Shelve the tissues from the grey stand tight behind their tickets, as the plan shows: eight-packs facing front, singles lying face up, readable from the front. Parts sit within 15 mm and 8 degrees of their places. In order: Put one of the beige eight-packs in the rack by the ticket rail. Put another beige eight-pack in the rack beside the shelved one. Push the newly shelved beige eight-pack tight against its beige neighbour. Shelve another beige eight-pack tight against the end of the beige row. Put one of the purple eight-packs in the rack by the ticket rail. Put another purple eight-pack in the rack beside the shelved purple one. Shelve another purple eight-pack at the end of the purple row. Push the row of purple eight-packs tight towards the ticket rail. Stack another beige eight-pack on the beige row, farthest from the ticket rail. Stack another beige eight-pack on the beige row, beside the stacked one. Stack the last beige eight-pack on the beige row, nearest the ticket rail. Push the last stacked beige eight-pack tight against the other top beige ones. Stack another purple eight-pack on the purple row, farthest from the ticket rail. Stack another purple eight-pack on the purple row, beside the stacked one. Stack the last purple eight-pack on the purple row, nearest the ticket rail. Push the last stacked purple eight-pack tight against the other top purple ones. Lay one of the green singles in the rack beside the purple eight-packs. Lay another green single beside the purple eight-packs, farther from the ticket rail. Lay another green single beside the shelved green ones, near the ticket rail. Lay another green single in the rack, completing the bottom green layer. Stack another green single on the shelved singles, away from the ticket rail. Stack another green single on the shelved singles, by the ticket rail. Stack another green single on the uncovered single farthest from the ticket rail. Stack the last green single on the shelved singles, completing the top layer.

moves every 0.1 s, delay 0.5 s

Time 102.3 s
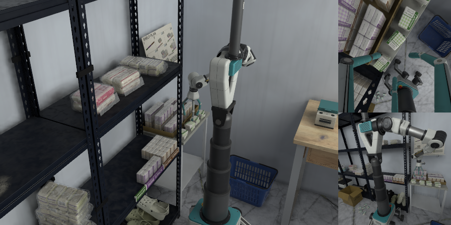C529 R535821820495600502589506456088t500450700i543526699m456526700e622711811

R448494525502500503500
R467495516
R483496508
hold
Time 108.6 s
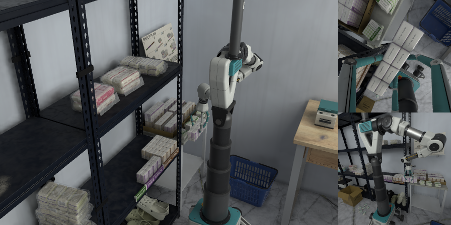C529 R547823778490599505589511455067t500460700i534522700m466522700e634714803

R460498421e455551443
R460498421e452544443
R459498421e450537442
R459498421e448531441
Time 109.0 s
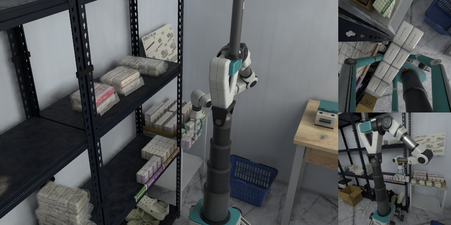C529 R535824754491599505588510455067t500460700i534522700m466522700e625738789

R457498423e447525441
R454498425e445519442
R447499433e440512445
R438499442e436505450
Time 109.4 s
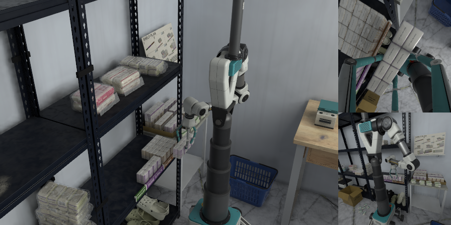C529 R522823730490599505588511454067t500460700i534522700m466522700e610755772

R428499460
R422500477
R418500498
R418500514
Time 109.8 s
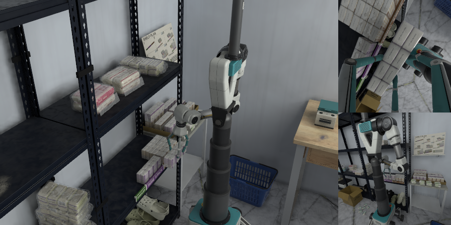C529 R508824707490599505588511454067t500460700i534522700m466522700e593765753

R420499526e441479499
R424500532e445478502
R436503530
R450510526
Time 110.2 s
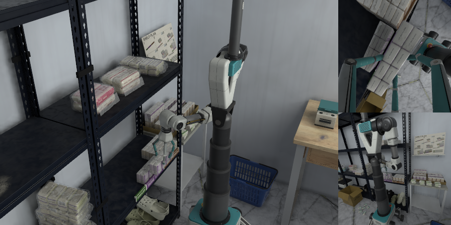C529 R485824695491599505588511454067t500460700i534522700m466522700e571765739

R468523518
R483535511
R494543506
R499545504
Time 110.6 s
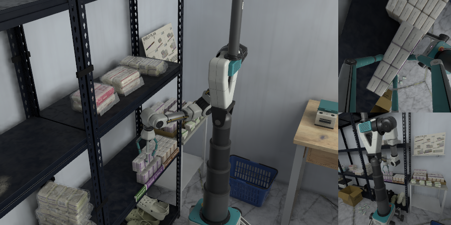C529 R463825702491599505588510454067t500460700i534522700m466522700e552759738

R501539503
R503530503
R502518502
R502509501
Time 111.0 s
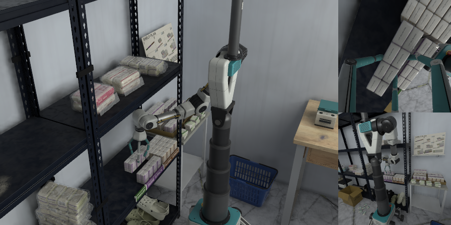C529 R450832709491599505588510454067t500460700i534522700m466522700e542755738

hold
R501500499500501500500
hold
hold
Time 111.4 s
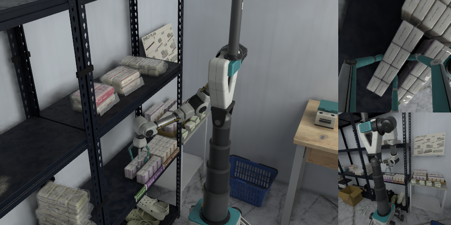C529 R450845710491599505588511454067t500460700i534522700m466522700e542754736

Rt500491500i509505500m493504500
Rt500485500i516509500m487507500
Rt500480499i520512499m483510499
R500500499t500493499i510506499m492505499
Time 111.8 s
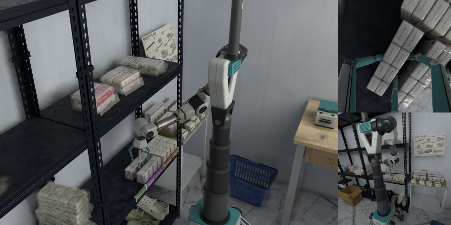C529 R450846711490599505588511453067t500460700i534521700m466522700e542755736

Rt500506500i497497500m502498500
Rt500510501i491494501m507495501
Rt500507500i492495500
Rt500503500i496497500
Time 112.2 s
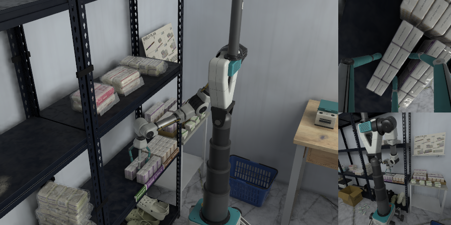C529 R451846711490599505588511453082t500452700i541525700m460524700e542755736

hold
hold
hold
hold
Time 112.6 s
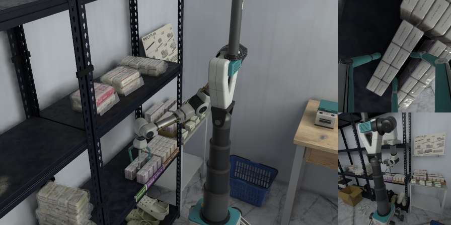C529 R450846711490599505588511453091t500450700i547528700m455527700e542755736

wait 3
R500499499e497498503
Re493494512
Re489490521
Re485487526
Re483485528
Re484486524
R501500500
hold
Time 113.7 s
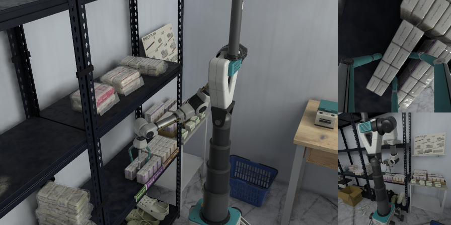C529 R450846710490599505588511453084t500453700i543525700m458525700e541754737

hold
hold
hold
R500483499t500494500i503501500m497501500
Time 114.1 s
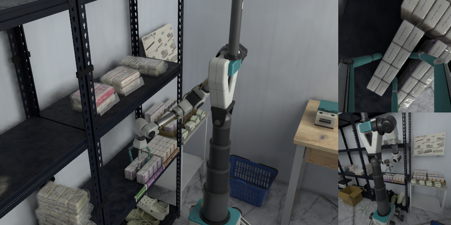C529 R450846710490599505588511453084t500453700i543525700m458525700e537750745

R501469499t500489500i508504500m492504500
R504459497t500490500i508504500m492504500
R511460494i505503500
R525468486t500498500
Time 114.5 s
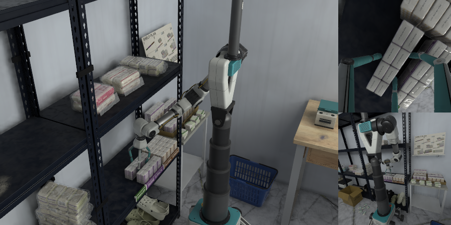C529 R450846711490599505588511453084t500453700i543525700m458525700e536749747

R541476478500500498500
R557480470
R569482466499500497500
R576481468499500497500
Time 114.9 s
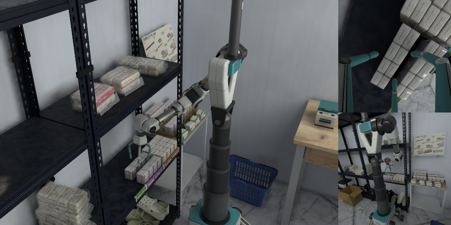C529 R451838710490599504588511453102t500442700i550529700m450529700e536748750

R581481474499500497500
R583482490499500496500
R583483507499501496500
R577485528498505496500
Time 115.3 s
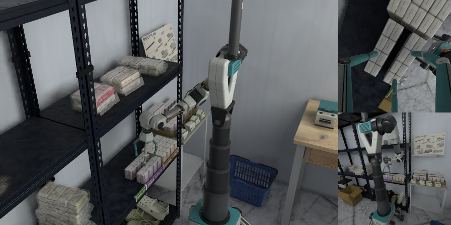C529 R463830704491599504588510453104t500441700i551529700m450529700e542751754

R570488545498510496500
R559490560498518496500e567492547
R551492569499525496500
R545494574499531497500
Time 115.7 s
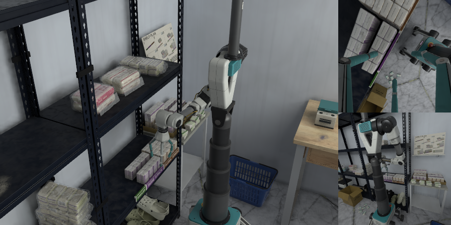C529 R485825697493600503588508453104t500441700i551529700m450529700e556757758

R543495577499536497500
R542495578500539498500
R542494578500541499500
R542494578501543500500e569459533
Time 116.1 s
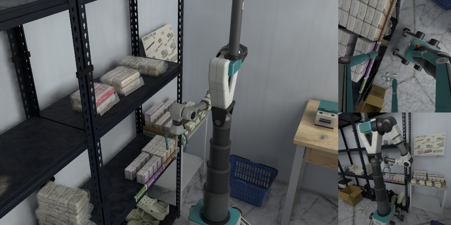C529 R510821711497600501582503442104t500441700i551529700m450529700e575757771

R541494578501545500500
R541495578501547500500
R541495578501548500500
R541494578501549500500
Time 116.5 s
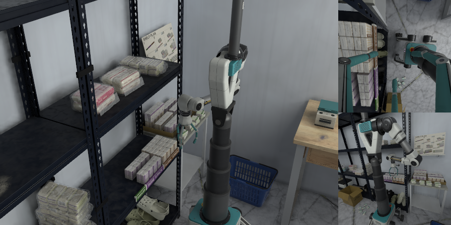C529 R524820735500600499554500416104t500441700i551529700m450529700e597750784

R539494579501550500500
R532493581501550500500
R523493583501551500500e522442522
R506492583501551502500e512458516
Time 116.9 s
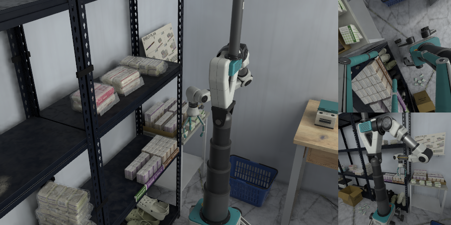C529 R537819759500600499508499400104t500441700i551529700m450529700e618737794

R489493581502550505500e506479508
R469493574502549509500
R453493566503549512500
R440493556502547515500
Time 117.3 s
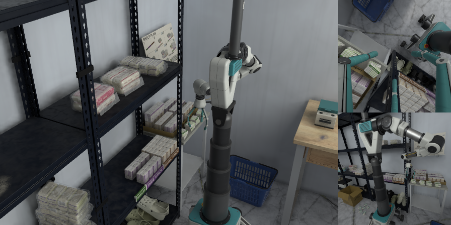C529 R549818784500600500456500410104t500441700i551529700m450529700e632717803

R432494548502546517500
R427495542501543518500
R425495539500542519500
R424495538499538520500
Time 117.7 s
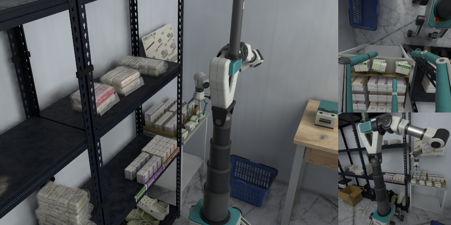C529 R545816809495600502416497446104t500441700i551529700m450529700e635708806

R424495537498536521500
R424495537498532521500
R424496537498528521500
R424496538500519519500
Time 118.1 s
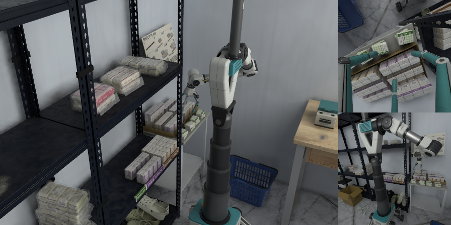C529 R524814826480598510402481492104t500441700i551529700m450529700e627723801

R426496537503510516500
R435495533504504512500
R447496526505501508500
R466496516
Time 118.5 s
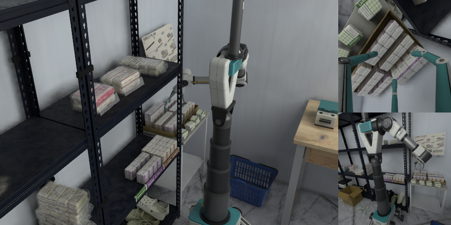C529 R499813839465592518413461530104t500441700i551529700m450529700e612738795

R482497508503500503500
hold
hold
hold
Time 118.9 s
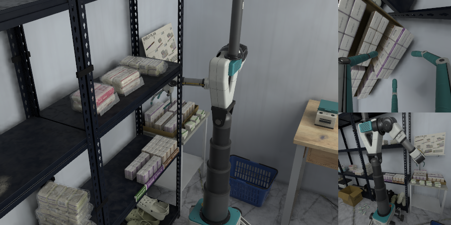C529 R476812851453585524425448540104t500441700i551529700m450529700e593745791

hold
R500507499
R501516499
R501524498
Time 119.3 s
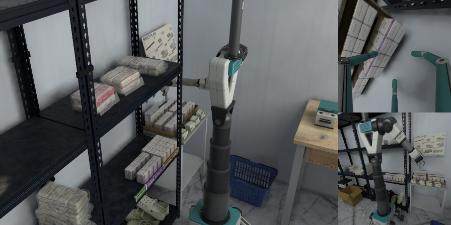C529 R469811855451583526426444538104t500441700i551529700m450529700e585745791

R501527498
R501528498
R501528499500500500500
R501527499
R501525499
